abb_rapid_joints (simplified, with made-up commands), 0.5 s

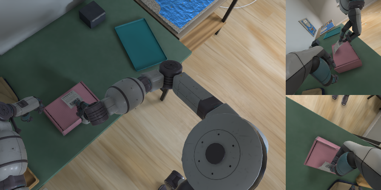R joints 86 23 -70 112 37 -96 -90, 725 28 147, 91 -12 -40, -36 25 -90, 0, tips 22 51 152, 25 66 154, 9 56 79. L joints 103 41 -75 72 110 -73 -61, 831 199 163, 0 0 -100, -6 100 0, 29, tips 21 -33 153, 30 -83 154, 6 -83 154. Torso joints 450. Base. Camera 266 327 1509, 17 -37 -91, -77 -63 11
T_ROB_R: MoveAbsJ [85.9,23.3,-69.6,112.1,36.7,-96.3,-90.5], v10, fine, tool0;
T_ROB_R: g_MoveTo 0.0;
T_ROB_R: Set_thumb [21.8,50.5,152.3];
T_ROB_R: Set_index [25.4,65.9,154.1];
T_ROB_R: Set_middle [8.6,55.6,79.0];
T_ROB_L: MoveAbsJ [102.6,41.3,-74.7,72.4,110.2,-73.3,-61.0], v10, fine, tool0;
T_ROB_L: g_MoveTo 29.3;
T_ROB_L: Set_thumb [21.4,-33.3,153.1];
T_ROB_L: Set_index [29.9,-83.0,154.1];
T_ROB_L: Set_middle [5.7,-82.9,154.3];
Set_torso [449.8];
Set_base [0.0,0.0,0.0];

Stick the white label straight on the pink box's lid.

T_ROB_R: MoveAbsJ [86.2,21.4,-69.8,109.9,37.0,-96.1,-90.6], v30, fine, tool0;
T_ROB_R: Set_thumb [22.7,59.2,149.8];
T_ROB_R: Set_index [26.9,55.9,150.3];
T_ROB_R: Set_middle [8.6,55.7,79.0];
T_ROB_L: MoveAbsJ [102.5,41.3,-74.6,72.3,110.2,-73.3,-61.2], v10, fine, tool0;
T_ROB_L: Set_thumb [20.8,-32.7,153.1];
T_ROB_L: Set_index [29.9,-83.4,154.3];
T_ROB_L: Set_middle [6.1,-83.0,154.4];
